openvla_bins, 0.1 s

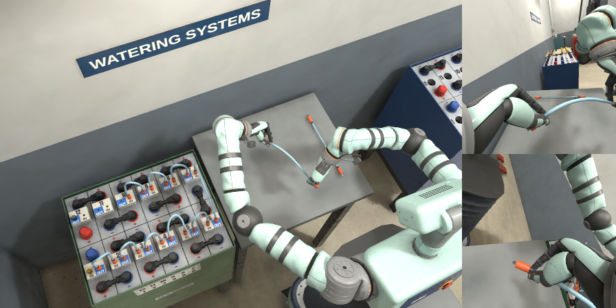R 277 90 1529, -16 32 94, -60 72 -35, 0, tips 13 30 104, 13 46 106, 5 37 55. L 128 -42 1517, 45 61 65, -56 76 -32, 0, tips 12 -32 105, 13 -47 107, 5 -38 52. Base. Camera 2394, 2 -44 -90

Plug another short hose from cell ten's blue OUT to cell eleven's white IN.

128 128 127 128 128 128 0 128 128 128 128 128 128 128 129 128 128 128 128 128 128 128 0 128 128 128 128 128 128 128 128 128 128 128 128
